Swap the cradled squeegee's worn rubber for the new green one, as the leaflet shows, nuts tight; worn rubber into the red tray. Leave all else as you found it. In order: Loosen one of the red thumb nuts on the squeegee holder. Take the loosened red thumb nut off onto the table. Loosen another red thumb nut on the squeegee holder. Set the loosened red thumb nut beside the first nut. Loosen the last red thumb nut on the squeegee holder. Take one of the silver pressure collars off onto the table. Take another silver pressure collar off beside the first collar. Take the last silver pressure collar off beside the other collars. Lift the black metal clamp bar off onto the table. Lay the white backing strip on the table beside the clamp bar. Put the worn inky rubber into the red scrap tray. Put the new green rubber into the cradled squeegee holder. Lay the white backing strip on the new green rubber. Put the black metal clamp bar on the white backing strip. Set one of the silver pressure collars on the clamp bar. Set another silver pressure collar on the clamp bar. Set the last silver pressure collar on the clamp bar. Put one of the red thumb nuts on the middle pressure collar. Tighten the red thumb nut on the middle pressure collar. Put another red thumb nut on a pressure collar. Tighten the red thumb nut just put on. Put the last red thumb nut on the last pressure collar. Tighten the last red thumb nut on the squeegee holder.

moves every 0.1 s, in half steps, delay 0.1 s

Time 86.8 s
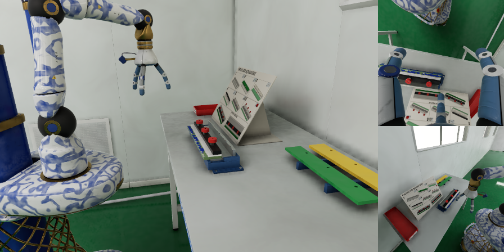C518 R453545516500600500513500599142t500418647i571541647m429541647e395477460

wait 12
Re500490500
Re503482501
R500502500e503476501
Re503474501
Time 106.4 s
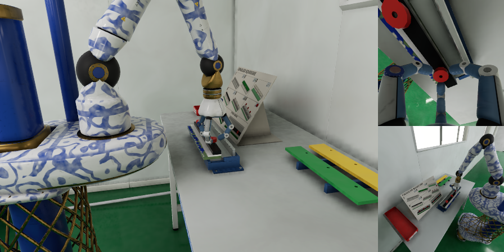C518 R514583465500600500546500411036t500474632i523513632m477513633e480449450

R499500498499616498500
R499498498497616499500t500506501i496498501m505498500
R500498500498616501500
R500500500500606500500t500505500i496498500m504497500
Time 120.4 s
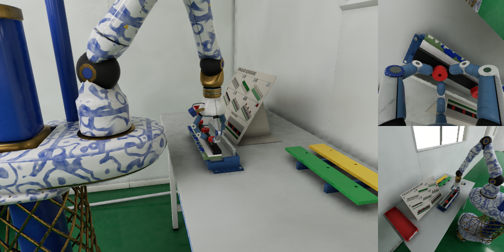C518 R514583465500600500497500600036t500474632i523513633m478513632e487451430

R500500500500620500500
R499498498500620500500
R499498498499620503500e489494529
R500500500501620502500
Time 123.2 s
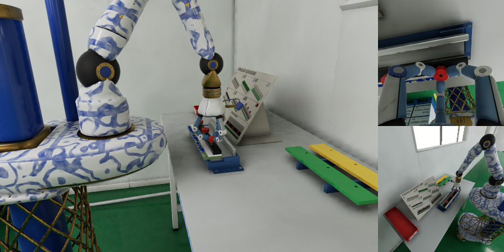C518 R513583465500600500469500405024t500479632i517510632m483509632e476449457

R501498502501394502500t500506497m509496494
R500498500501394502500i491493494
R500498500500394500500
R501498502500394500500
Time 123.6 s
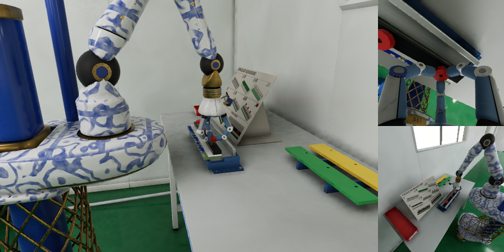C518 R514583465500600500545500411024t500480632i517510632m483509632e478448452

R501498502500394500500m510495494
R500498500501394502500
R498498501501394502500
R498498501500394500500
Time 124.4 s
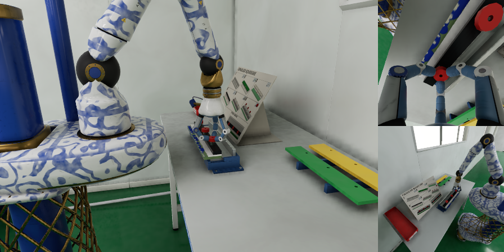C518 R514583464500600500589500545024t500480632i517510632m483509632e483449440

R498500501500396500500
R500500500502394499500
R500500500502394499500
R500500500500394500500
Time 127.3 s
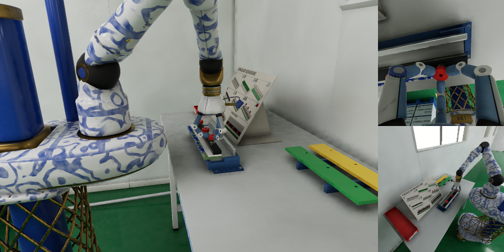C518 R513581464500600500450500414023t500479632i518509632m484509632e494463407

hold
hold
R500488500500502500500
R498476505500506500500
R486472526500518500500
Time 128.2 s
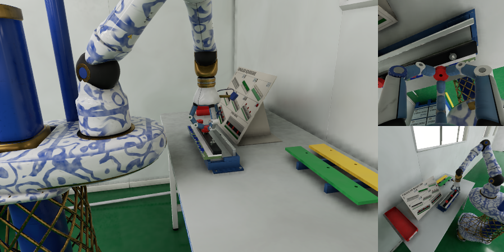C518 R508576477500600499428500430023t500479632i518509632m484509632e493458421

R453500597501572502500m508494495
R456500598500578500500
R456500598500584500500
R455500596502586499500e487504589
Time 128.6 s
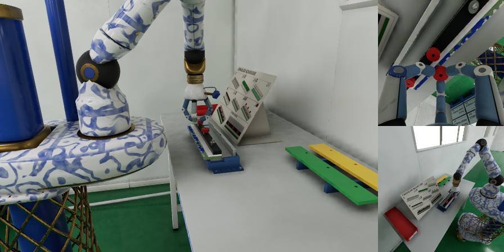C518 R498576497500600499403500477023t500479632i517509632m483509632e492457442

R455500596502588499500
R455500596501588502500
R456500598501588502500
R458500597502588499500
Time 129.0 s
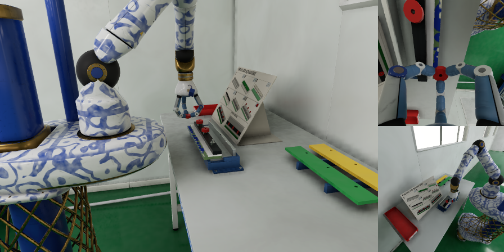C518 R488576518500600499409500540023t500479632i517509632m483508632e488459461

R455500596502586499500
R455510594500582500500
R460524590500578500500
R467550575502572499500
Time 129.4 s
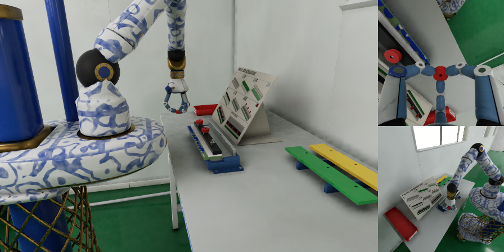C518 R479577539500600499449501586023t500479632i517509632m483508632e481464479

R475572555502566499500
R486584532502554499500
R494582513502542499500
R498562501502528499500
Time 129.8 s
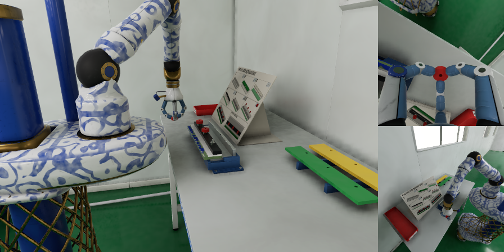C518 R474592549499600499491501600023t500479632i517509632m483508632e477475492

R501538497502516499500
R501516497
R501506497
hold
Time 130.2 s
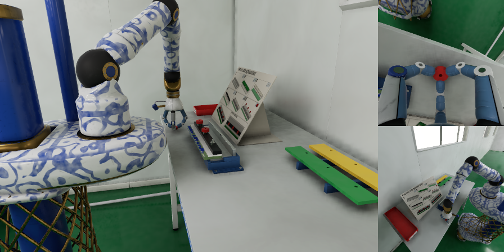C518 R474600549500600499502501600023t500479632i517509632m483508632e477478494

hold
hold
R500500500
R500502500
R499506498
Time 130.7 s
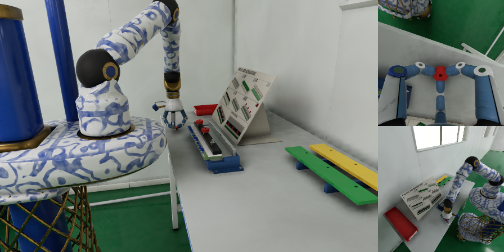C518 R474600549500600500502500600023t500479632i517509632m483508632e477478494

R499508498
R497510499
R498510501
R500498500
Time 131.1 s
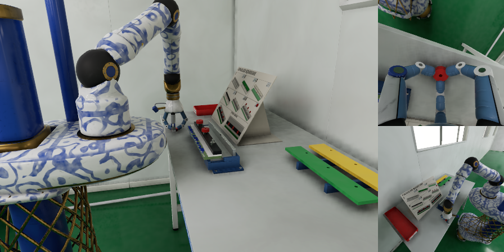C518 R474602549500600499502501600024t500479632i517509632m483508632e477479495

hold
hold
R500500500
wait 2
R500498500500502500500i493495496m507496496
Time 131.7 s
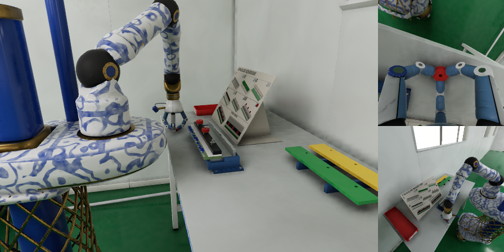C518 R474601549500600499502501600024t500479632i517509632m483508632e477479494

R500500500500504500500t500503498i497498498m503498498
R500500500500506500500t500499500i500500501m499500500
R500500500500506500500i501500500m499501500
R500498500500506500500t500498500i501501500m499501500
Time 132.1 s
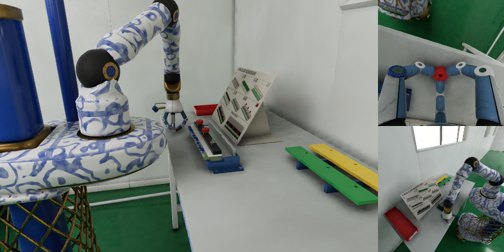C518 R474601549500600499505501600026t500478632i518510633m482509632e477479495

R500496500500506500500t500498500i502501499m498501500
R500486500500506500500t500495500i504502500m496503500
R500472500500510500500t500494500i506504500m494504500
R499446498500532500500t500496500m495504500
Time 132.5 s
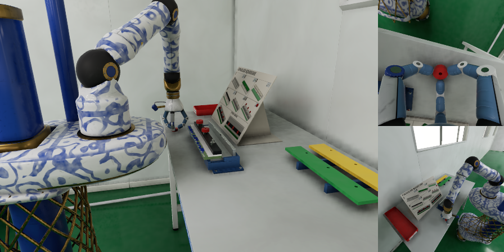C518 R474598549500600500511500599035t500473632i522512632m478511632e476477494

R501424496499558498500
R506414487499580498500
R514418478500592500500
R523434464500596500500
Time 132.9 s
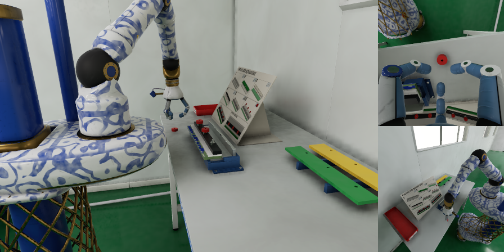C518 R476582547500600500560500580041t500471632i525514632m475514632e469464487

R530450451498598501500
R534468446498598501500
R535482441500598500500
R535494441500598500500
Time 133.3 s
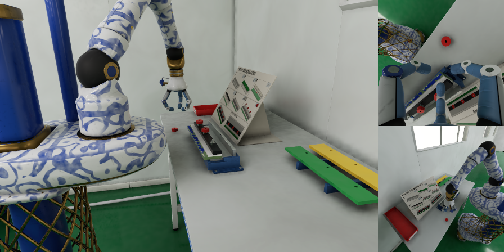C518 R482574536500600500598500520042t500471632i525514632m475514632e465455480

R535498441500596500500
R535500441500596500500
R535498441498598501500
R536498441497598499500
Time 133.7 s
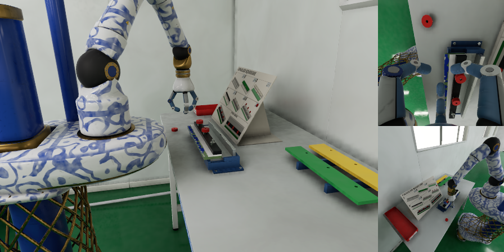C518 R490574523500600501587501450042t500471632i525514632m475514632e462452476

R536500439499598498500
R537500436500596500500
R539500436500596500500
R542500432499598498500
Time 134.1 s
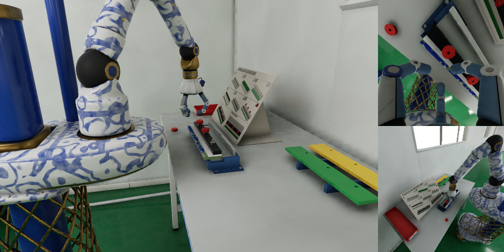C518 R498574510500600501532501405042t500471632i525514632m475514632e461449473

R543500428499596498500
R544500425500588500500e512494481
R541502429500574500500
R529510450498552501500
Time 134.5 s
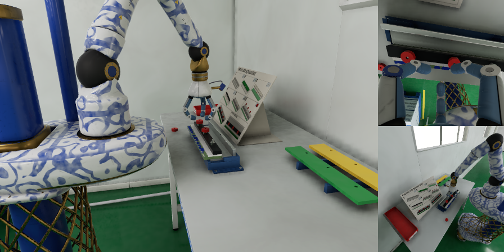C518 R507574495500600501468501405042t500471632i525514632m475514632e463448469

R515518476497530499500
R506514494
R501506497500502500500
R499500498500500500500
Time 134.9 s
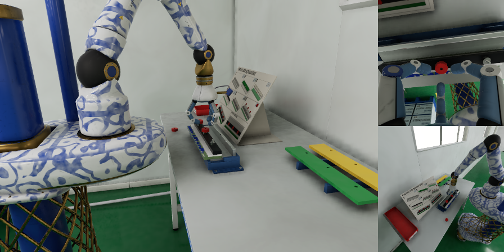C518 R509577492500600500456500410042t500471632i525514632m475514632e465449470

hold
hold
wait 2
R496508501500502500500
R494516502500504500500
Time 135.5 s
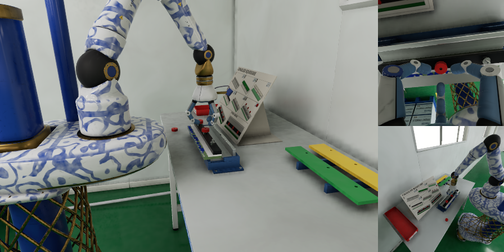C518 R509577492501600500456500410042t500471632i525514632m475514632e465450471

R496522501500504500500
R497524499t500504500i498499500m502499500
R497524499t500506500i496498500m504498500
R498520501
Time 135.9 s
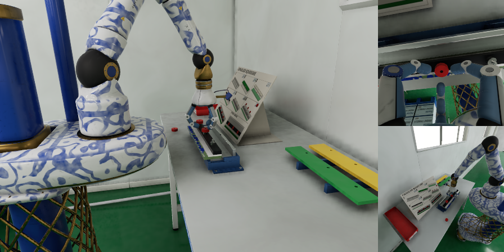C518 R508582492500600500454500411039t500473632i524514632m476513632e467452473

R500512500t500503500i496498500m504498500
Rt500502500i496498500m504498500
R500500500t500502500i496498500m504498500
Rt500503500i500500501m504498500
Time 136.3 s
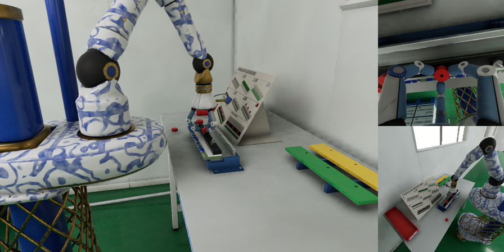C518 R508584492500600500454500411029t500478632i520511633m481511632e468453474

Rt500503500i501500500m504498500
Rt500499500m504498500
Rt500498500m504498500
Rt500503498i493497497m504497497
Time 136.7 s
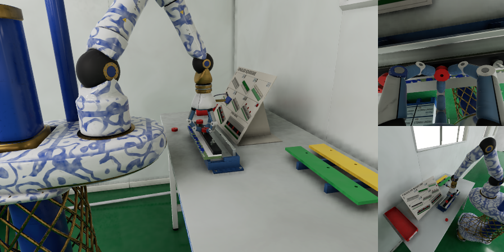C518 R508584492500600500454500411026t500478632i521511633m485509633e468453474

R500500500500486500500t500507496i490495494m507496494
R499500498500460500500t500505498i492496496m506497496
R499498498500430500500t500505498i491495495m507497495
R499498496500402500500t500506497i491493494m509496494
